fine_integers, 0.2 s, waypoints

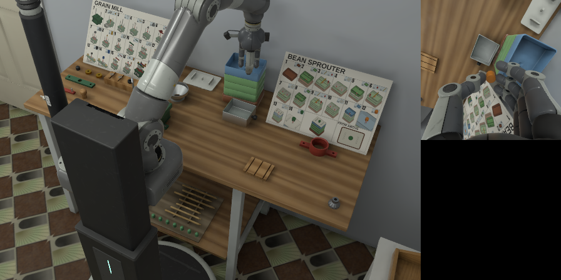R 688 -64 248, 4 1 -100, 90 43 4, 19, tips 0 -22 176, 30 19 178, 0 20 178, -30 18 178. Base. Camera -669 -621 1282, 63 33 -70, 48 -87 2
68764,-6376,24823,16668,26333,514,1853,0,-2194,17602,3034,1863,17773,0,1988,17838,-3034,1805,17791,0,0,0

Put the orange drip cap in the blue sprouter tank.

70812,-4894,25211,12229,28695,698,368,0,-1973,17569,3034,1815,17771,0,1682,17737,-3034,1902,17791,1,-2,-2
